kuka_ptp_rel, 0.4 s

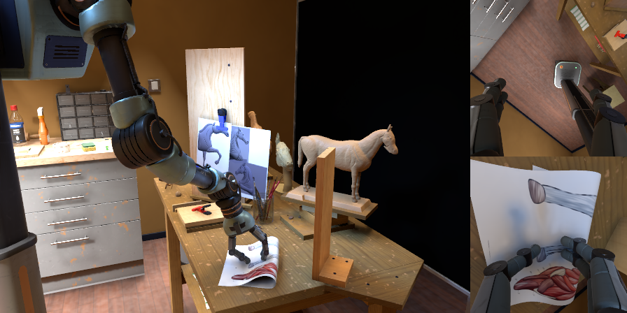R joints -15 23 75 1 -52 73, 316 -482 803, 15 -34 -93, 38 -85 38, 31, tips 0 -21 144, 12 27 147, -12 27 147. L joints 14 125 137 -55 75 -51, 313 328 1377, 0 0 -100, 0 -100 0, 126, tips 0 75 145, 12 -74 147, -12 -74 147. Torso joints 939. Camera -561 -846 1353, 87 42 -25, 43 -90 -1

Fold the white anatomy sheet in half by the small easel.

R: PTP_REL {A1 0.07, A2 0.30, A3 -0.09, A4 0.38, A5 0.03, A6 -0.14}
R: GRIP(7.8)
R: SET_thumb({thumb_x 0.0, thumb_y 34.6, thumb_z -7.7})
R: SET_index({index_x 0.0, index_y -16.0, index_z -4.4})
R: SET_middle({middle_x 0.0, middle_y -19.2, middle_z -4.2})
L: PTP_REL {A1 0.04, A2 0.07, A3 0.05, A4 0.06, A5 -0.04, A6 0.01}
